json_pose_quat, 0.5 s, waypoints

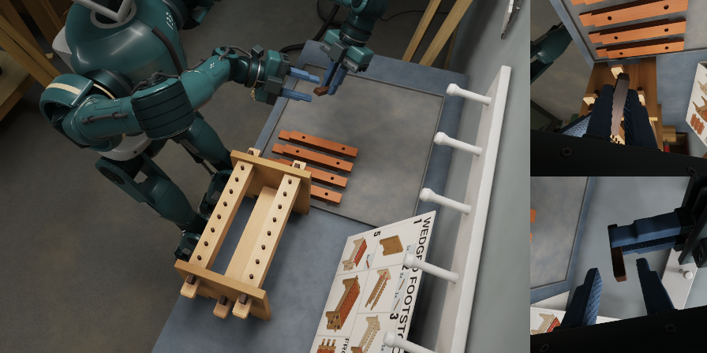R 461 67 1108, 88 29 -38, 22 46 86, 38. L 498 100 1090, -24 -44 -87, 89 -46 -1, 13. Base. Camera 663 -594 1863, -24 46 -86, 93 37 -7
{"right": {"position": [0.461, 0.067, 1.108], "rotation": [0.404, 0.352, 0.751, 0.384], "gripper": 0.038}, "left": {"position": [0.498, 0.100, 1.090], "rotation": [0.130, 0.825, 0.504, -0.222], "gripper": 0.013}, "base": [0.000, 0.000, 0.000]}

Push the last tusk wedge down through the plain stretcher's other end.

{"right": {"position": [0.469, 0.069, 1.105], "rotation": [0.404, 0.367, 0.745, 0.382], "gripper": 0.000}, "left": {"position": [0.498, 0.101, 1.090], "rotation": [0.130, 0.825, 0.503, -0.222], "gripper": 0.000}}
